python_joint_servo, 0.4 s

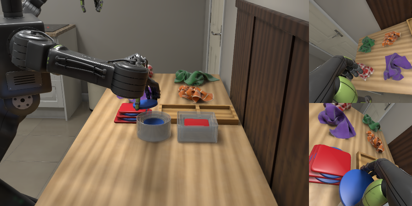R joints 75 48 -89 116 55 -52 40, 460 -96 110, 0 4 -100, 79 61 2, 96, tips 15 -11 123, 21 103 125, 4 104 125, -12 101 121, -28 98 105. L joints 118 75 -69 107 91 -102 32, 398 371 446, 0 0 -100, -100 0 0, 55, tips 15 -12 124, 21 -82 126, 4 -82 125, -12 -83 122, -27 -84 109. Torso joints 430. Base. Camera -46 -1216 591, 41 83 -37, 90 -44 0
right.servo_j([1.317, 0.844, -1.560, 2.024, 0.961, -0.909, 0.690])
right.gripper.move(0.096)
right.move_thumb(0.015, -0.011, 0.123)
right.move_index(0.021, 0.103, 0.125)
right.move_middle(0.004, 0.104, 0.125)
right.move_ring(-0.012, 0.101, 0.121)
right.move_little(-0.028, 0.098, 0.105)
left.servo_j([2.051, 1.308, -1.207, 1.874, 1.592, -1.778, 0.560])
left.gripper.move(0.055)
left.move_thumb(0.015, -0.012, 0.124)
left.move_index(0.021, -0.082, 0.126)
left.move_middle(0.004, -0.082, 0.125)
left.move_ring(-0.012, -0.083, 0.122)
left.move_little(-0.027, -0.084, 0.109)
torso.move(0.430)
base.move(0.000, 0.000, 0.000)

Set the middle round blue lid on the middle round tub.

right.servo_j([1.272, 1.016, -1.556, 2.078, 0.823, -0.935, 0.899])
right.gripper.move(0.084)
right.move_thumb(0.015, -0.004, 0.125)
right.move_index(0.021, 0.102, 0.125)
right.move_middle(0.004, 0.102, 0.125)
right.move_ring(-0.012, 0.099, 0.121)
right.move_little(-0.028, 0.097, 0.105)
left.servo_j([2.052, 1.306, -1.207, 1.869, 1.591, -1.780, 0.557])
left.move_middle(0.004, -0.081, 0.125)
left.move_little(-0.028, -0.085, 0.109)
torso.move(0.429)
